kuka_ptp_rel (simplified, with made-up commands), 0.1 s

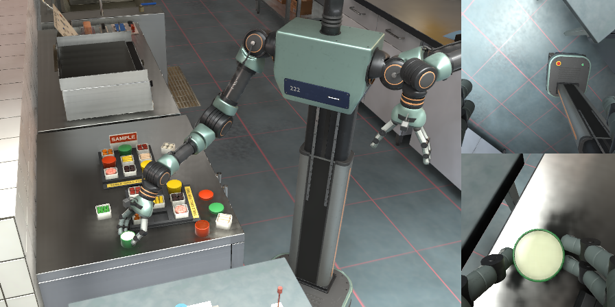R joints 19 18 63 10 -50 102, 632 -432 33, 53 -17 -83, -30 -95 0, 45, tips 0 -31 146, 12 31 147, -12 31 147. L joints 13 120 139 -60 77 -48, 314 326 442, 0 0 -100, 0 -100 0, 126, tips 0 75 145, 12 -74 147, -12 -74 147. Torso joints 890. Base. Camera 1633 475 1226, -74 -39 -55, -47 88 2

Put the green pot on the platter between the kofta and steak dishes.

R: PTP_REL {A1 -0.07, A2 0.03, A3 0.20, A4 0.01, A5 -0.13, A6 0.04}
R: GRIP(30.2)
R: SET_thumb({thumb_x 0.0, thumb_y 2.1, thumb_z -1.2})
R: SET_index({index_x 0.0, index_y -1.0, index_z -0.3})
R: SET_middle({middle_x 0.0, middle_y 1.1, middle_z -0.2})
